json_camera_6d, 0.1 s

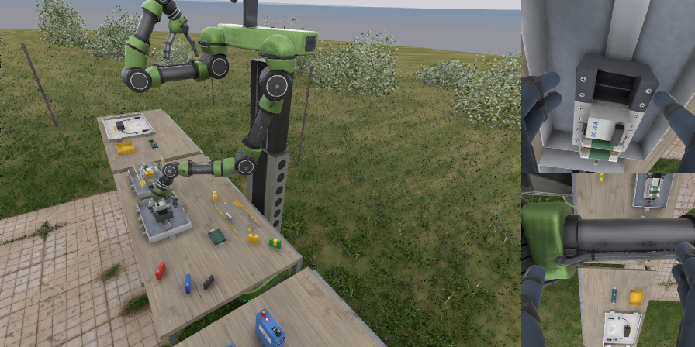R -363 -550 1151, -4 84 54, -75 33 -58, 126, tips 0 -75 146, 12 74 147, -12 74 147. L -490 179 1264, -10 78 62, -78 33 -53, 93, tips 0 55 144, 12 -55 146, -12 -55 147. Base. Camera 1800, 4 -84 -54
{"right": {"position": [-0.363, -0.550, 1.151], "rotation": [0.662, 0.425, -0.617, -0.748, 0.329, -0.576], "gripper": 0.126, "thumb": [0.000, -0.075, 0.146], "index": [0.012, 0.074, 0.147], "middle": [-0.012, 0.074, 0.147]}, "left": {"position": [-0.490, 0.179, 1.264], "rotation": [0.618, 0.541, -0.570, -0.779, 0.326, -0.535], "gripper": 0.093, "thumb": [0.000, 0.055, 0.144], "index": [0.012, -0.055, 0.146], "middle": [-0.012, -0.055, 0.147]}, "base": [0.000, 0.000, 0.000]}

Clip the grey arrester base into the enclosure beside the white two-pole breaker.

{"right": {"position": [-0.362, -0.550, 1.152], "rotation": [0.662, 0.426, -0.617, -0.748, 0.329, -0.576], "gripper": 0.126, "thumb": [0.000, -0.075, 0.146], "index": [0.012, 0.074, 0.147], "middle": [-0.012, 0.074, 0.147]}, "left": {"position": [-0.472, 0.154, 1.266], "rotation": [0.842, 0.402, -0.359, -0.524, 0.454, -0.720], "gripper": 0.117, "thumb": [0.000, 0.069, 0.145], "index": [0.012, -0.065, 0.146], "middle": [-0.012, -0.064, 0.147]}, "base": [0.000, 0.000, 0.000]}
